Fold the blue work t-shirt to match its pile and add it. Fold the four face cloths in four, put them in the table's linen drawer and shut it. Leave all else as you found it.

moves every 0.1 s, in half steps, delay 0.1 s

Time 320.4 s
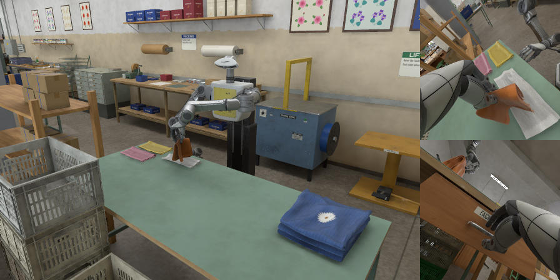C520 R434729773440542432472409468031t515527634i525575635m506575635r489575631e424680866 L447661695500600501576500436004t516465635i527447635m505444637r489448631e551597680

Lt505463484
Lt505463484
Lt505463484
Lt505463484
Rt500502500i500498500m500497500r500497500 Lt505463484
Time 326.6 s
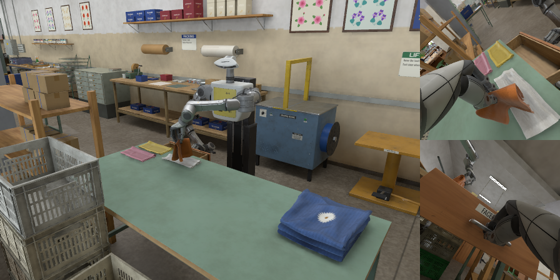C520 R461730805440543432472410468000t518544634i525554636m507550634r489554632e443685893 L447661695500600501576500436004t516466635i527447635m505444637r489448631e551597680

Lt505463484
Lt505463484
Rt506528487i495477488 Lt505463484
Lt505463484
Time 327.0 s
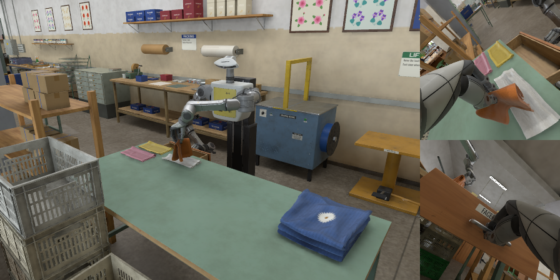C520 R461730805440543432472410468000t518544634i525554636m507550634r489554632e443685893 L447661695500600501576500436004t516466635i527447635m505444637r489448631e551597680

Lt505463484
Lt505463484
Rt507528487 Lt505463484
Rt507528487 Lt505463484
Rt508528487 Lt505463484
Rt508528487 Lt505463484
Rt508528487 Lt505463484
R511494509t508528487 Lt505463484
R513494512t508528487 Lt505463484
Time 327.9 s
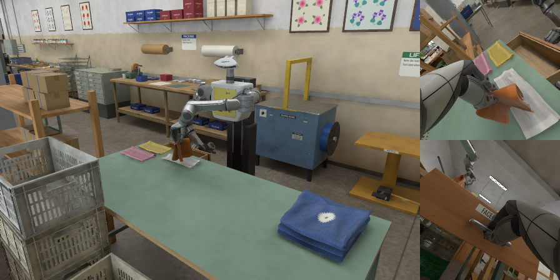C520 R462730805440543432472409468000t518544634i524554635m507550634r489554632e443685893 L447661695500600501576500436004t516466635i527447635m505444637r489448631e551597680

R517494517t508528487 Lt505463484
R523494523t509528487e517500520 Lt505463484
R526494527t509528487e524498527 Lt505463484
R529494530t509528487e528498529 Lt505463484
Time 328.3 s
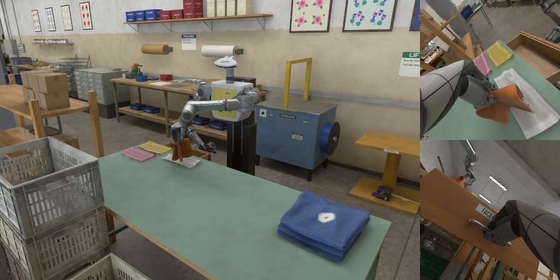C520 R463730807440543432472410468000t518544634i524554635m507550634r489554632e445685894 L447661695500600501576500436004t516465635i527447635m505444637r489448631e551597680

R530494532498500501500t509528487e524498524 Lt505463484
R530494532t509528487 Lt505463484
R532494533t509528487 Lt505463484
R532494533t510528487 Lt505463484
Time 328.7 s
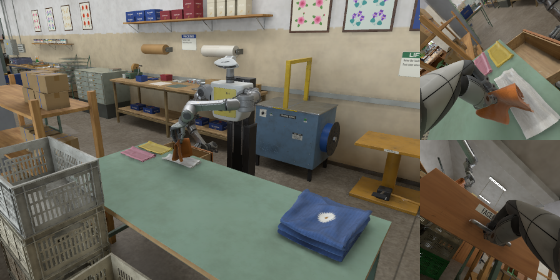C520 R467730811440542432472409468000t518544634i524554635m507550634r489554632e449685898 L447661695500600501576500436004t516465635i527447635m505444637r489448631e551597680

R532494533t510528487 Lt505463484
R530494532t510528487e523498523 Lt505463484
R529494530t510528487e525496526 Lt505463484
R528494529t510528487e526496527 Lt505463484
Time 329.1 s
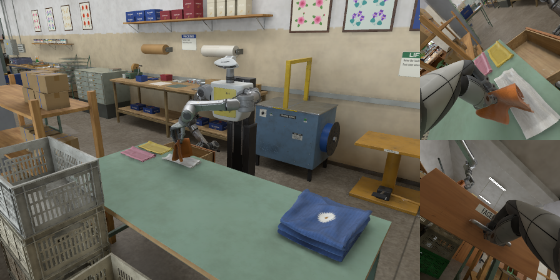C520 R471730816440542432472409468000t518544634i524554635m507550634r489554632e452685901 L447661695500600501576500436004t516466635i527447635m505444637r489448631e551597680

R524496524t510528487e521496521 Lt505463484
R520496520t510528487 Lt505463484
Rt510528487 Lt505463484
Rt510528487 Lt505463484
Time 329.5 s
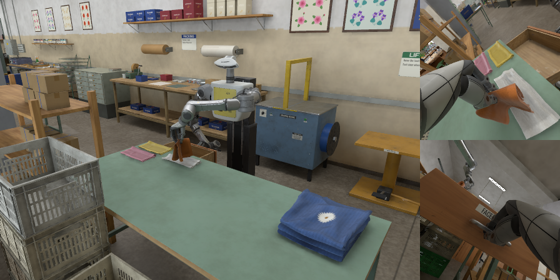C520 R474730819440542432472409469000t518544634i524554635m507550634r489554632e455684905 L447661695500600501576500436004t516465635i527447635m505444637r489448631e551597680

Rt510528487 Lt505463484
Rt510528487 Lt505463484
Rt510528487 Lt505463484
Rt511527487 Lt505463484
R501498502t511527487 Lt505463484
Rt511527487 Lt505463484
Rt511528487 Lt505463484
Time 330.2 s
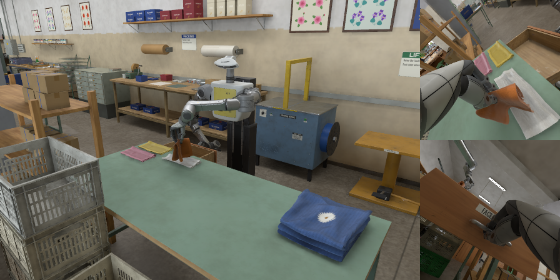C520 R473730818440542432472409469000t518544634i524553635m507549634r489553631e455684905 L447661695500600501576500436004t516465635i527447635m505444637r489448631e551597680

Rt511528487r500496498 Lt505463484
Rt511528487 Lt505463484
R501498502t511528487 Lt505463484
Rt511528487 Lt505463484
Rt511528487 Lt505463484
Rt506528487i496479489m498495497 Lt505463484
Rt506527486 Lt505463484
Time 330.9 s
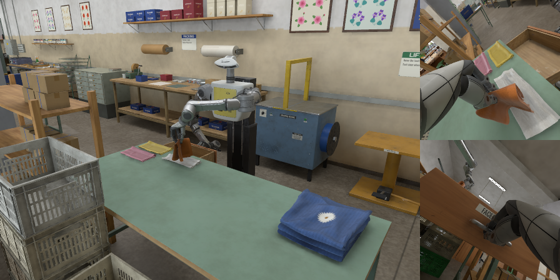C520 R473730818440542432472409468000t518544634i524553635m507549634r489553631e455684905 L447661695500600501576500436004t516465635i527447635m505444637r489448631e551598680

Ri496480489 Lt505463484
Lt505463484
R501498502t505526487 Lt505463484
Rt504518491i497487493m500497498r500497499 Lt505463484
Rt501504497i500498499m499500500r500499500 Lt505463484
Rt499496499i502504501m499502500r500501500 Lt505463484
